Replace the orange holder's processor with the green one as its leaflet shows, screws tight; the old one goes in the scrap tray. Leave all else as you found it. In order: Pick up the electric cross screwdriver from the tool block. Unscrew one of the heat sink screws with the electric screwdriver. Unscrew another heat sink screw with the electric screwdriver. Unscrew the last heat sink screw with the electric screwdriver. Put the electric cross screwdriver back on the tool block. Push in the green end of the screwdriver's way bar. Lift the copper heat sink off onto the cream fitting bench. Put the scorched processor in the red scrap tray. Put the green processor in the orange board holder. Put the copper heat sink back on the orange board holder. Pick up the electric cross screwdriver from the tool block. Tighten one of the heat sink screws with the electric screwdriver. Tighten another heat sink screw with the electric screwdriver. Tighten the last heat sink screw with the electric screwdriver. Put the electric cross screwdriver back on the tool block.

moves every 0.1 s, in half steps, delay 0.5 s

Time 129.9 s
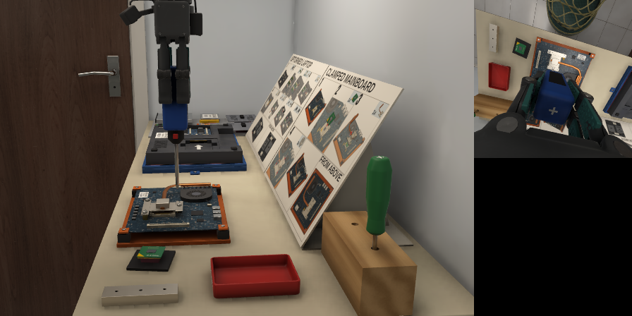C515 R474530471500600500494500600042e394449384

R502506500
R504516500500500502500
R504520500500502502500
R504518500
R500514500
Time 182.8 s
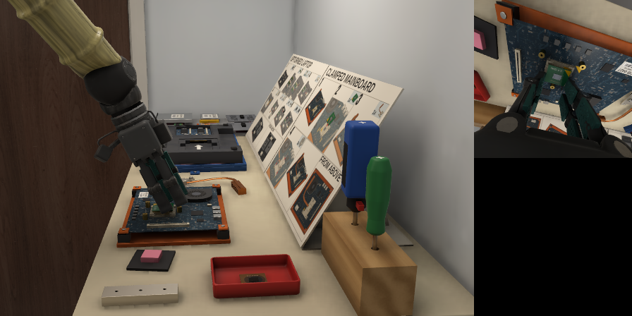C515 R470576472542591503493500600037e383438415

hold
hold
hold
R500498500500500500506
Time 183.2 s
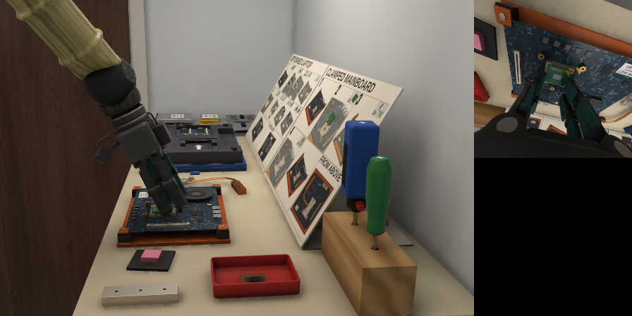C515 R470577472542591503493500600037e383438416

hold
hold
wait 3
R500486500
R500470504
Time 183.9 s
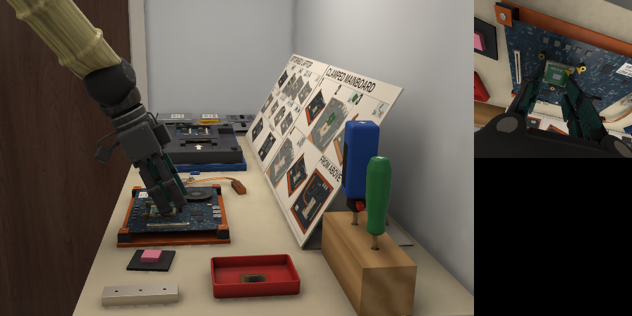C515 R470576471542591503493500600043e382438415

R499456516498500504500
R498456536498498508497
R499474568499494512500e539518482
R497492594499490518500e564530503
R499504606497490520500e575536524
R499504610497490520497
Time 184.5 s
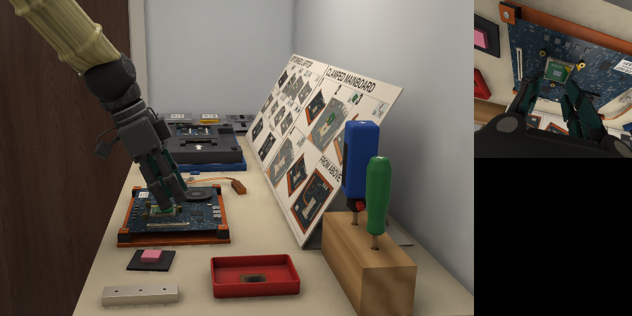C515 R470572472541591503493500600043e381438411

R497504610499488520500
R497504608499488520500e572546546
R497506606499490520500e570550552
R497512602499492520497e563550555
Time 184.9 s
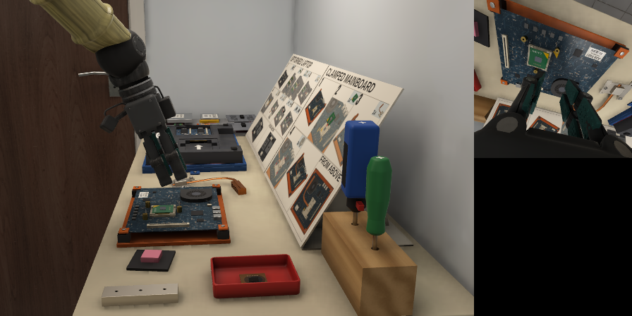C515 R470567488531595503488501599040e393443412

R500530578499492514500e554546551
R502546550500494508500e542538540
R503548524502498504500
R502540508
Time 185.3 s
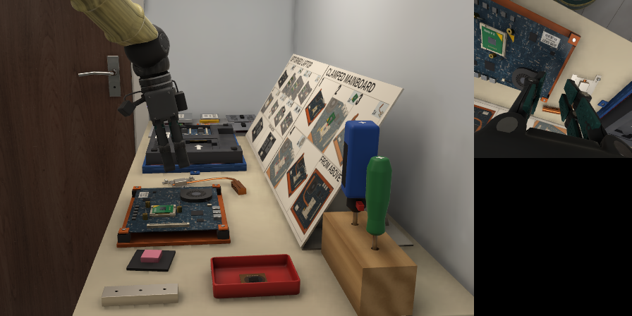C515 R469568512517599502480501598037e407453423

R502522500
hold
hold
hold
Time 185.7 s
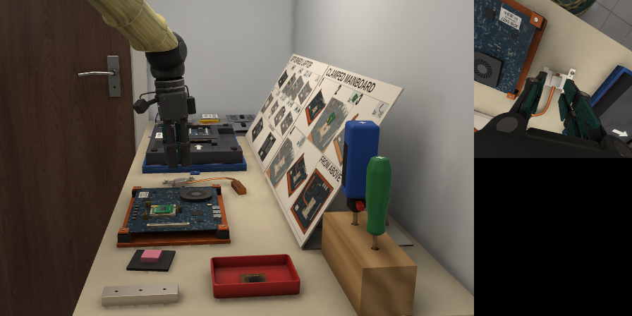C515 R468575527507600501475501597034e417461433

R500508500500498500497
R500516502
R500518502
R500516500
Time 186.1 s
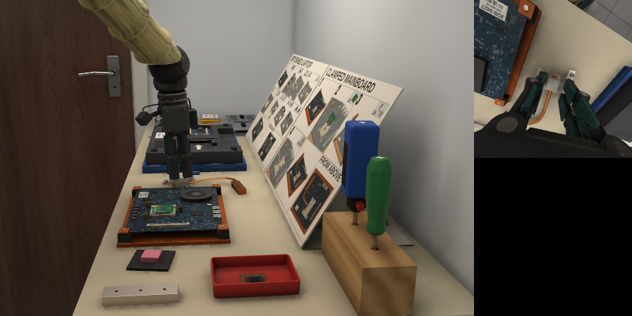C515 R469579527507600502475500597034e418462433

R500514498
R502512500
R502508500
hold
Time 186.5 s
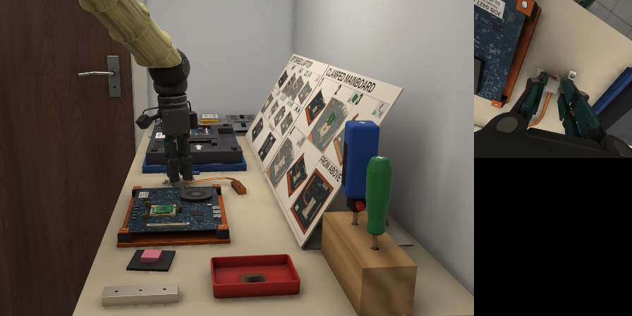C515 R469582527507600502474500597031e419463434

hold
R500500500500500500469
hold
hold
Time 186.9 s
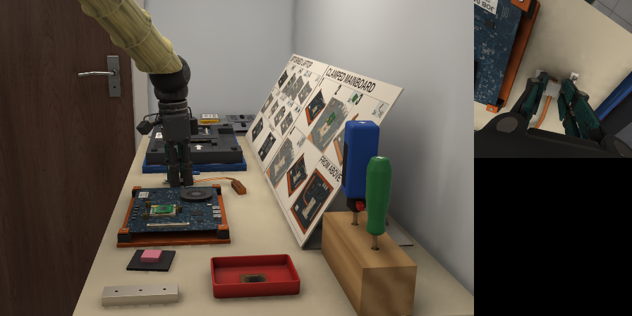C515 R469585527507600502474500597031e419464435

hold
hold
hold
R500494500
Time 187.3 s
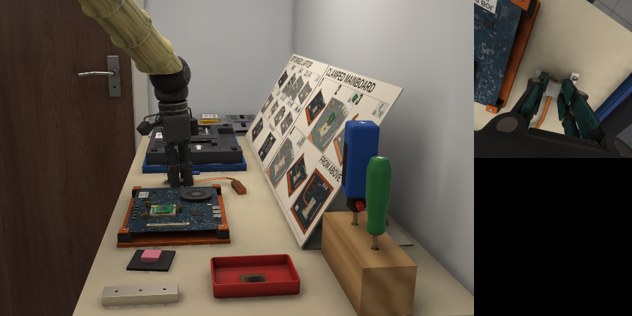C515 R469585527507600502474500597024e419464435

R500484500
R498468500
R498452500e489486483
R500438498e487484477
R500434494500496500500e485484475
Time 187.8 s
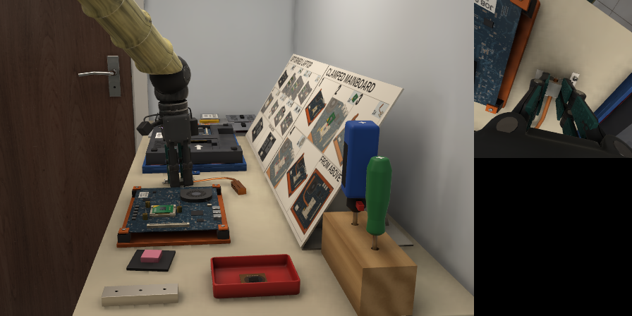C515 R469585527507600502474500597024e419464435

R499452478498482500500
R498474462498470500500
R498490452498466502500
R497496448498464502500
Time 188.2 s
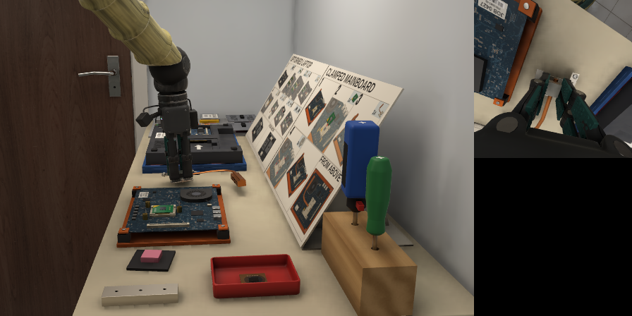C515 R469576527507600502474500597024e417461432

R495498448498464502500e515514431
R497498448498464502500
R499500446498462502500
R497498448498462502500
